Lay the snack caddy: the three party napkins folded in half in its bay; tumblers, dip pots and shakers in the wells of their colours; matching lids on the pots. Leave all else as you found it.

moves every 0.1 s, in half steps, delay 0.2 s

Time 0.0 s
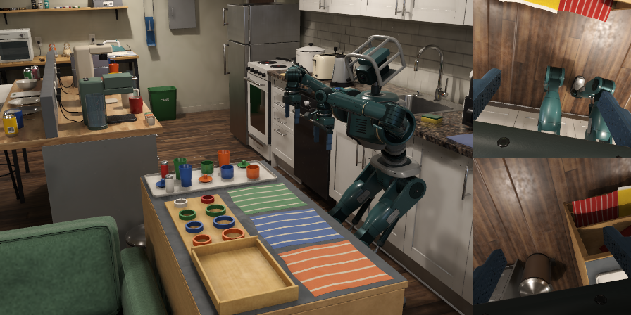C519 R562662854501600500528500404110e574617927 L586668768500600499472501596110e644624723

hold
B501501500
B502504500
B504507500
B507511500
B509515500
B511519500
B513522500
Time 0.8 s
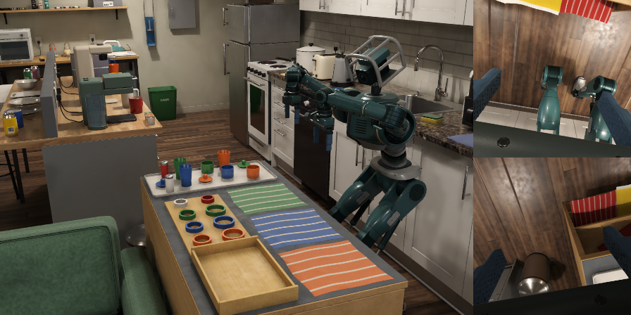C519 R562662851501600500528500404110e574617924 L585668765500600499471501596110e643624720

B515524500
B517527500
B518530500
B519532501
B520534501
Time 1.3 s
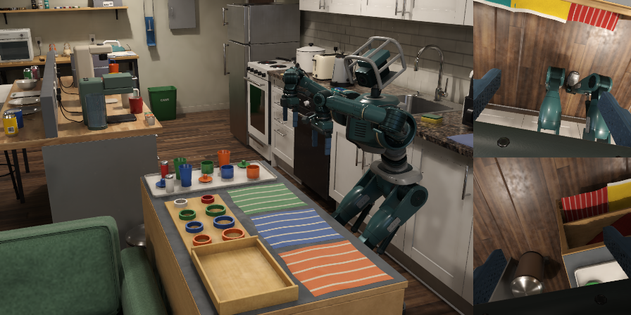C519 R558662837501600500528500404110e570617909 L582668751500600499471501596110e639624705

B521535500
B522536500
B523537500
B523538500
B523539500
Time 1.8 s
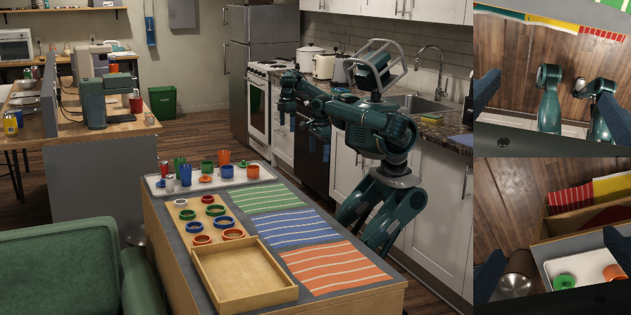C519 R552662816501600500528500404110e564617888 L576668729500600499471501596110e634624684

B523538500
B522537500
B522536501
B521535501
B520533500
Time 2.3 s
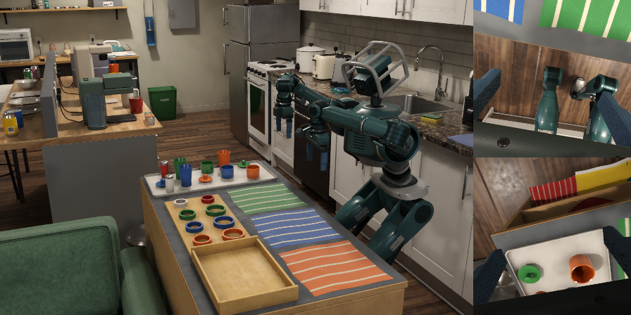C519 R546662792501600500528500404110e558617864 L570668705500600499471501596110e628624660

B519531500
B517529500
B516526500
B514523500
B512520500
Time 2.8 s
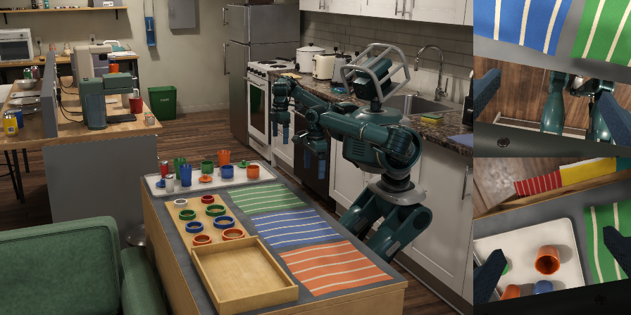C519 R541662771501600500528500404110e553617844 L565668685500600499471501596110e623624640

B510517500
B508514500
B506510500
B504506500
B502503500
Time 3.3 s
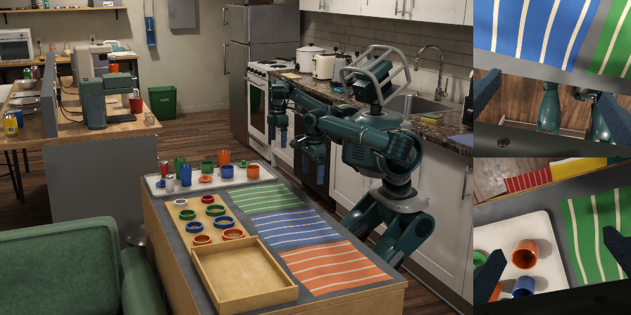C519 R538662759501600500528500404110e550617832 L562668673500600499471501596110e620624628

hold
hold
E499501
E492515
E480539
E470559
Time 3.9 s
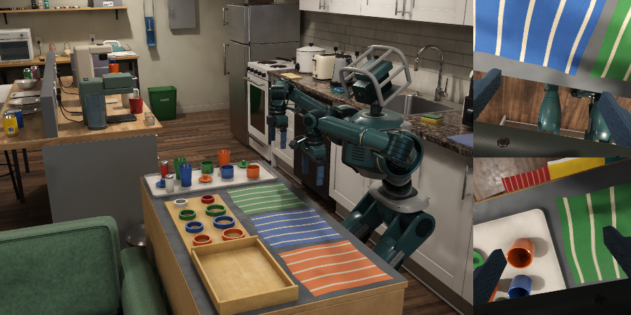C519 R538662757501600500528500404110e550617830 L562668671500600499471501596110e620624626

E469560
E479541
hold
hold
hold
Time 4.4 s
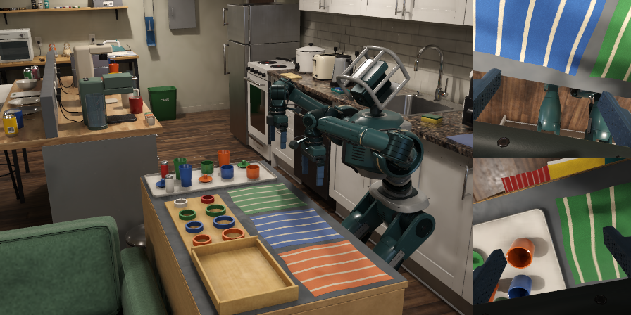C519 R538662757501600500528500404110e549617830 L562668671500600499471501596110e620624626

hold
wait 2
R498502499500504500500 L496502503500496500500
R495506497500508500496 L494504504500490500496
R491510496500514500500 L490508507500486500500
R490514493500518500495 L487510509503482499491
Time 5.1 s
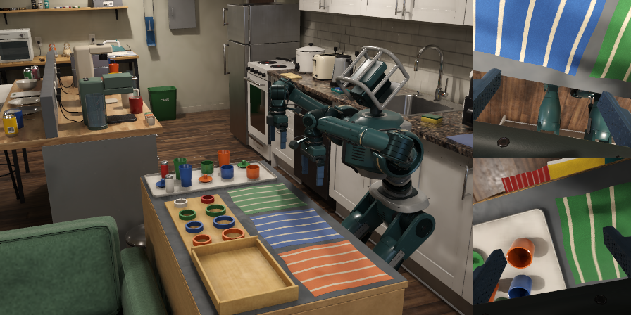C519 R538662757501600500527500404110e549617830 L561668671500600499470501595110e619624626

R488516492498524499500 L483514512503476499500
R486520491498528499496 L482516514500472500496
R485520491499528497500 L480516515500470500500
R485520491499528497495 L480516515503470499496
R485520491500528500500 L481516513503472499500
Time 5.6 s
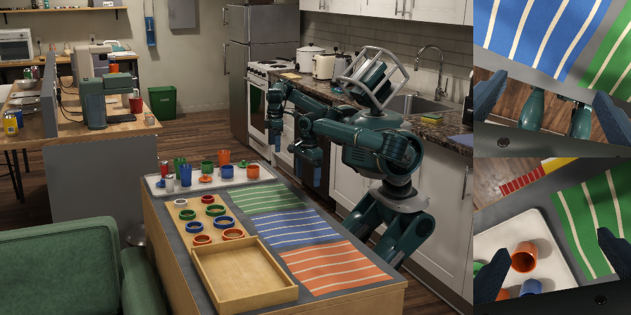C519 R535666756501600499508499400098e548618828 L558671674500600500452500588097e615624628

R486520491500528500496 L480516515502472501496
R485518491498528499500e499498493 L480516515500470500500e482492514
R485520491498528499496 L480516515501470498495
R485520491500530500500 L480514515503472499500
R485520491500530500495 L481516513502470501496
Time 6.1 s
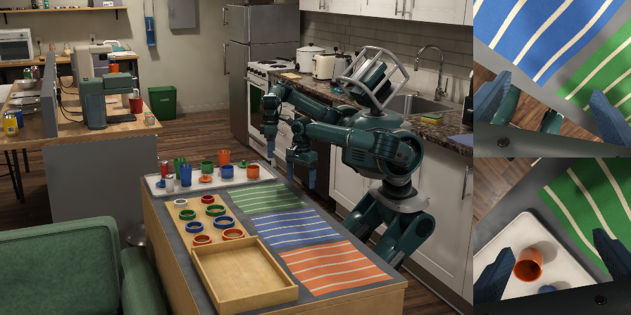C519 R530671753503600499481499402089e547619826 L552676678500600501429499571089e610623631

R485520491498528499500 L480516515502470501500
R484520492498528499496 L480516515503472499496
R485520491498528499500 L480516515501472498500
R485520491498528499496 L480516515500470500495
R485518491498528499500 L480514515502470501500
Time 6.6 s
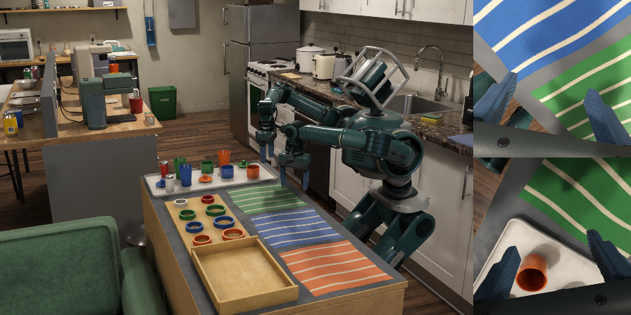C519 R526677750503600497455499411076e545620823 L546680682500600504412499548076e605623634

R485518491500528500495 L480516515503470499496
R485520491500528500500e497498488 L480516515503470499500
R485520491498528499496 L480516515500472500496
R486518491498528499500 L480516515500472500500
R485520491498528499496 L478516514503470499496e483496517
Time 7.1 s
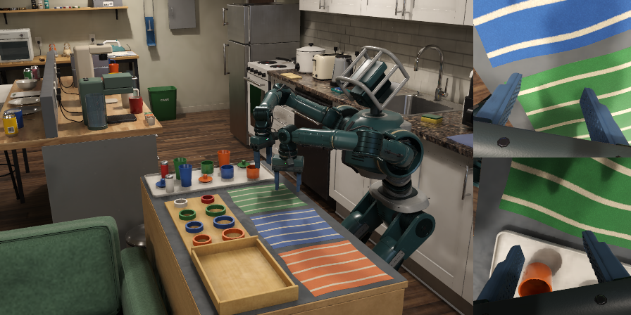C519 R522682748503600496432499426067e544621820 L541684686500600505402499521067e600624638

R485520491500528500500 L481516513503470499500
R485520491500528500496 L480514515502470501495
R485520491498530499500 L480516515500472500500
R484520492498528499497 L481516513500472500500
R486516493498524499500 L483514512503476499500
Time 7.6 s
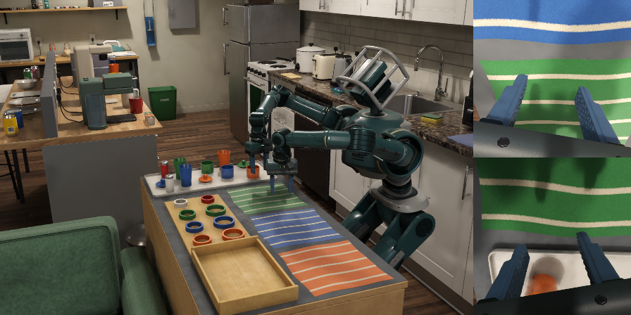C519 R518688745502600495415499447055e543623817 L535689690499600506400499493054e595624642

R490512493500520500500 L486510511503480499496
R494510495500516500500 L489508508500484500500
R495508497498510499500 L493506506500488500500
R496504498 L496502503
R498500499500502500500
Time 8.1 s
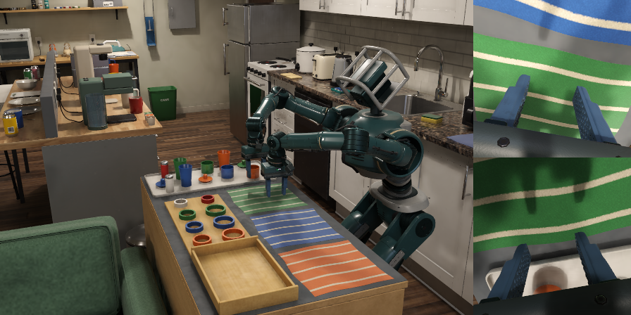C519 R515692743502600494406500467052e541624815 L531692693498600506404500472050e591625646

hold
L500500500
R500502500
R500506500 L499504497
R500510500 L499510497
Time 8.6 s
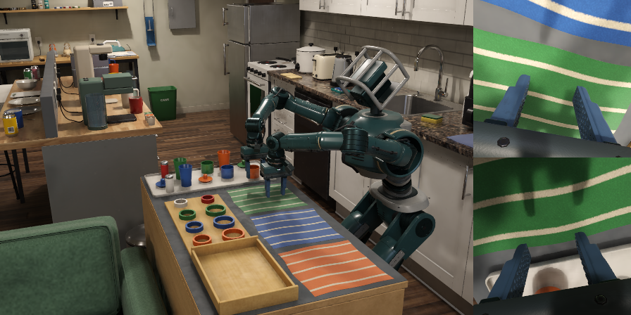C519 R514692743502600493405500469052e541625814 L530692693498600507405500469050e591625646

R500516500 L500516496
R501522498 L502520496
R499528497 L500526496
R499530497 L501530494
R498530499e497506492 L501526494
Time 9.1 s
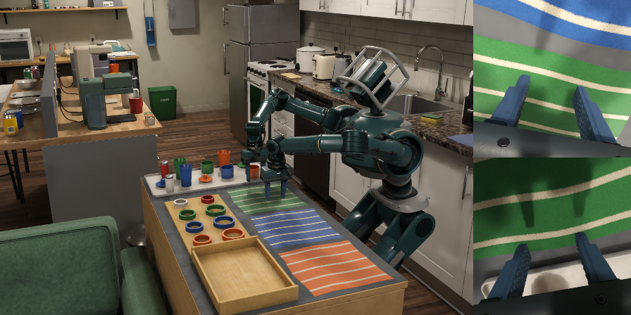C519 R514697743502600493405500469052e541626814 L530696692498600507405500469050e590626646

R498524499 L500522496
R498516499 L500516496
R500512500 L500512496
R500506500
L500502500
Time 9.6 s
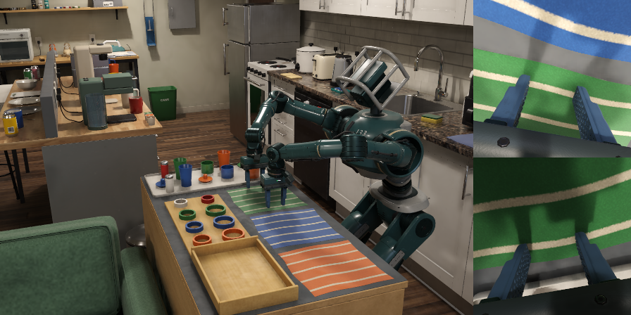C519 R514703742502600493405500469052e540628813 L531702691498600507405500469050e590630645

hold
hold
R500504500 L500504500
R500508500 L500506500
L500506500
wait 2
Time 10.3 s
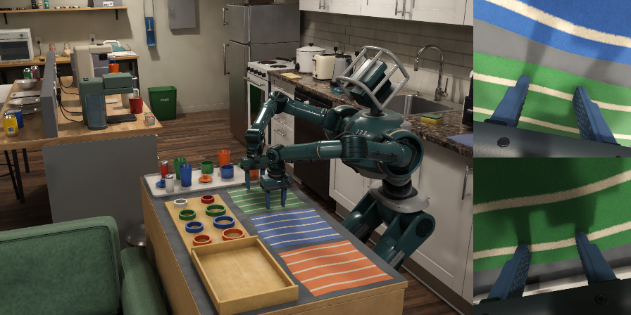C519 R514704742502600493405500469052e539629813 L531703691498600506405500469050e590630645

R500510500 L500506500
R500512500 L500510500
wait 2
R500510500500500500494 L500508500500500500494
R500506500500500500490 L500506500500500500490
hold
R496506498499500502497
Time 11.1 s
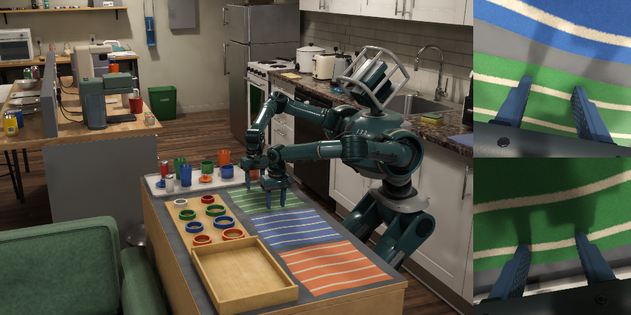C519 R514704743503600494405501469047e539629812 L531703691497600506405499469041e590630645

hold
hold
R496506498499500502495 L498506499501500498495
hold
L500506500500500500500
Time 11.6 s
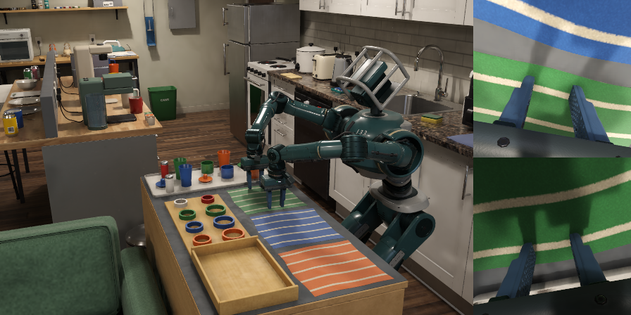C519 R514704742503600494405501469040e539629812 L531704691497600506405499469040e590630645

hold
R498506499499500502495 L500506500500500500495
hold
hold
R496506500
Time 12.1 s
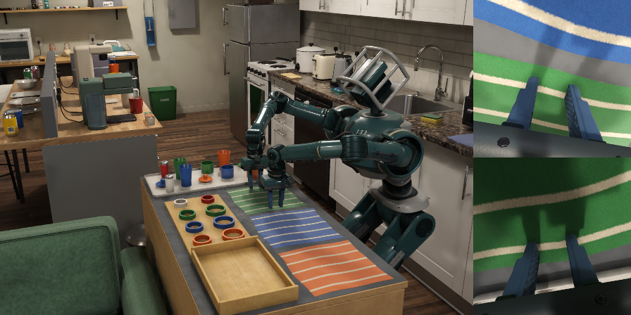C519 R514704742502600494405500469031e539629812 L531704691497600506405499469031e590630645

R496506500500500500495 L500506500501500498495
hold
hold
hold
R498504499499500502495 L500506500500500500495
hold
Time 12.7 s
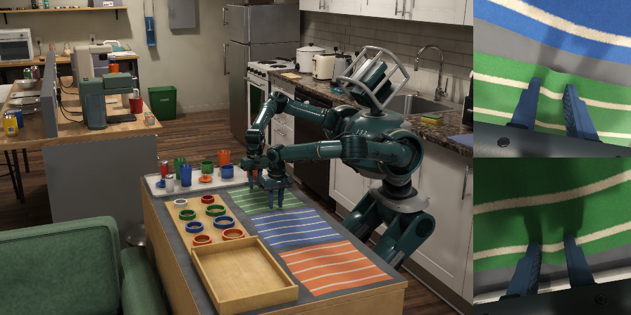C519 R514704742503600494405501469027e539629812 L531704691498600506405500469027e590630645

hold
hold
R497506501498500499495 L500506500501500498494
hold
R496506500499500502500
hold
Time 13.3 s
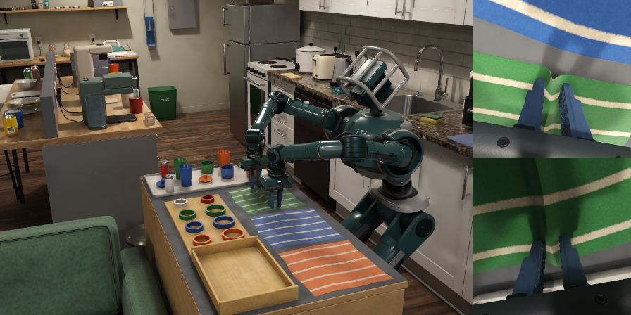C519 R514704742503600494405500469018e539629813 L530703691497600506405499469017e590630645

R497506501500500500495 L501506498500500500496
hold
hold
hold
R497506501499500502496 L501506498501500498495
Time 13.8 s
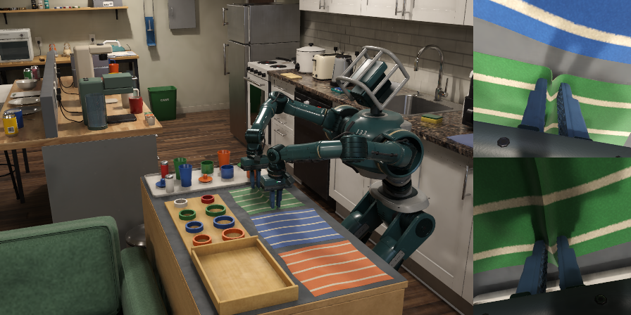C519 R514704742503600493405500469013e539629813 L530703691497600507405499469014e590630645

hold
R497506501502500501500
L501508498498500499500
R497506501500500500497 L503506499498500499497
hold
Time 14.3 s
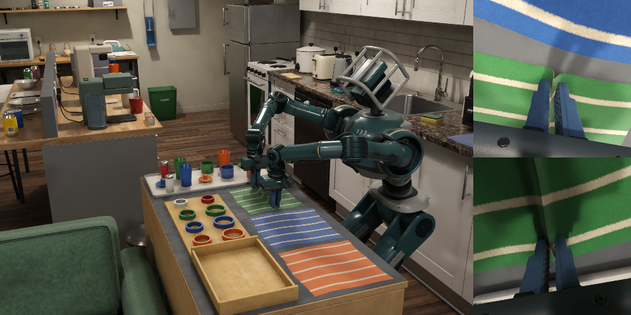C519 R514704742502600494405500469009e539629813 L530703691497600507405499469008e590631644

R497506501500500500505 L501508498501500498505
hold
hold
L501506498498500499500
hold
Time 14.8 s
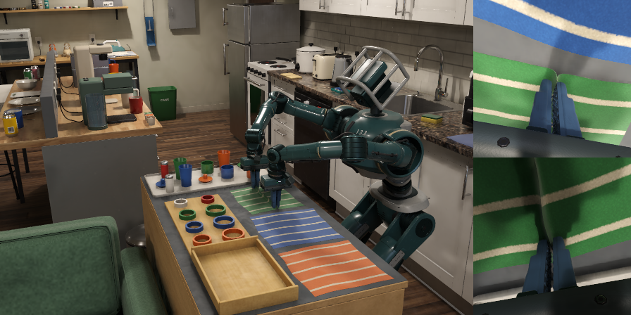C519 R514704742502600493405500469005e539629813 L531703691497600507405500469004e590631644

hold
R498500499 L500500500500500500500
hold
R500502500
hold
hold
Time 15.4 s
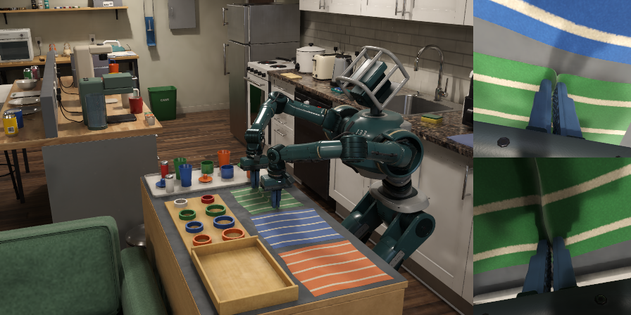C519 R514704742502600493405500469005e539629813 L531703691497600506405499469004e590630645

hold
R500502500500500500495 L500502500500500500495
hold
hold
hold
hold
